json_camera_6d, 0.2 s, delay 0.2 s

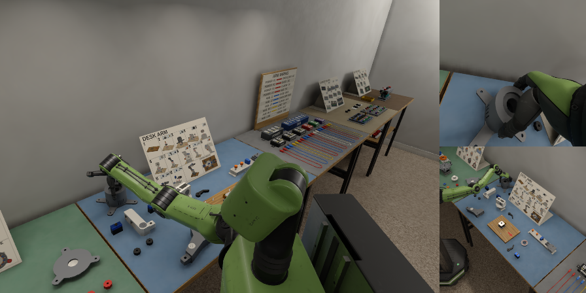R -470 196 1204, -6 89 46, -25 -46 85, 88, tips 15 -4 124, 24 98 125, 7 99 125, -10 40 66. Base. Camera 826, 6 -88 -46
{"arm": {"position": [-0.470, 0.196, 1.204], "rotation": [-0.965, 0.066, -0.253, -0.254, -0.460, 0.851], "gripper": 0.088, "thumb": [0.015, -0.004, 0.124], "index": [0.024, 0.098, 0.125], "middle": [0.007, 0.099, 0.125], "ring": [-0.010, 0.040, 0.066]}, "base": [0.000, 0.000, 0.000]}

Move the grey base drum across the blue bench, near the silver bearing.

{"arm": {"position": [-0.470, 0.195, 1.203], "rotation": [-0.965, 0.066, -0.253, -0.254, -0.460, 0.851], "gripper": 0.069, "thumb": [0.016, 0.017, 0.126], "index": [0.023, 0.087, 0.126], "middle": [0.007, 0.088, 0.125], "ring": [-0.010, 0.041, 0.064]}, "base": [0.000, 0.000, 0.000]}
